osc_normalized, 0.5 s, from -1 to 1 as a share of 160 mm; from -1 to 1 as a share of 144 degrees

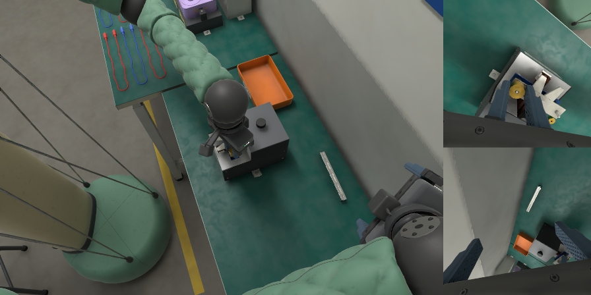R 898 -269 329, 22 56 -80, -61 -56 -56, 110. L 648 -49 131, 0 0 -100, -61 80 0, 23. Base. Camera 666 -416 836, -6 47 -88, 99 -6 -10

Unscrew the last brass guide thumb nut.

[0.001, 0.001, -0.001, 0.000, 0.000, 0.000, -1.00, 0.001, 0.004, 0.000, 0.001, 0.003, 0.200, 1.00, 0.000, 0.000, 0.000]
